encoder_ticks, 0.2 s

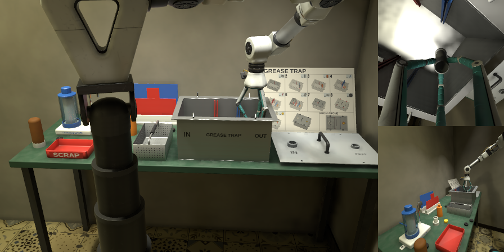R joints 70 92 -105 96 -95 55 -69, 319 -541 120, 0 -2 -100, -27 -96 2, 32, tips 0 -21 197, 20 12 198, -20 12 198. Torso joints 481. Base. Camera -801 -38 610, 90 -19 -39, -22 -98 -1
2844,3100,857,3139,971,2676,1259,32,0,-21,197,20,12,198,-20,12,198,481,0,0,2048

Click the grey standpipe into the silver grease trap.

2847,3108,865,3147,971,2688,1258,38,0,15,183,-27,-16,173,26,-15,173,481,0,0,2048
